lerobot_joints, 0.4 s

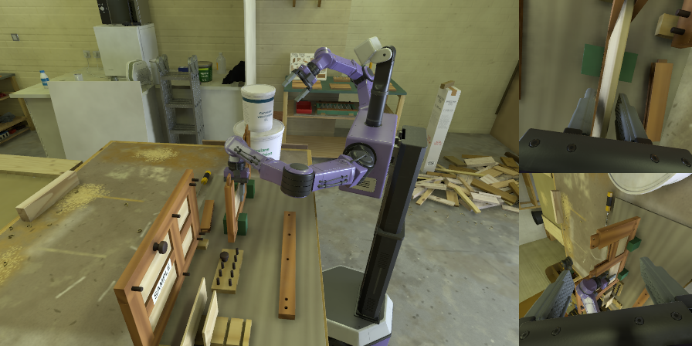R joints 151 58 75 116 101 74 89, 436 -105 459, 52 52 -67, -49 -46 -74, 94. L joints 113 63 67 100 54 116 103, 497 365 146, -6 19 -98, 95 30 0, 31. Torso joints 785. Base. Camera 8 1265 866, 34 -79 -51, -92 -40 0
{"right_j1.pos": 151.2, "right_j2.pos": 58.1, "right_j3.pos": 74.6, "right_j4.pos": 116.4, "right_j5.pos": 101.0, "right_j6.pos": 74.2, "right_j7.pos": 88.6, "right_grip.pos": 100, "left_j1.pos": 113.0, "left_j2.pos": 63.1, "left_j3.pos": 66.7, "left_j4.pos": 100.3, "left_j5.pos": 53.8, "left_j6.pos": 116.2, "left_j7.pos": 103.5, "left_grip.pos": 33, "t1.pos": 785.2, "forward.pos": 0.0, "left.pos": 0.0, "turn_left.pos": 0.0}

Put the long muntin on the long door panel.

{"right_j1.pos": 151.2, "right_j2.pos": 58.1, "right_j3.pos": 74.6, "right_j4.pos": 116.4, "right_j5.pos": 101.0, "right_j6.pos": 74.2, "right_j7.pos": 88.5, "right_grip.pos": 100, "left_j1.pos": 117.6, "left_j2.pos": 61.3, "left_j3.pos": 66.8, "left_j4.pos": 99.3, "left_j5.pos": 54.1, "left_j6.pos": 121.6, "left_j7.pos": 100.5, "left_grip.pos": 33, "t1.pos": 785.3, "forward.pos": 0.0, "left.pos": 0.0, "turn_left.pos": 0.0}
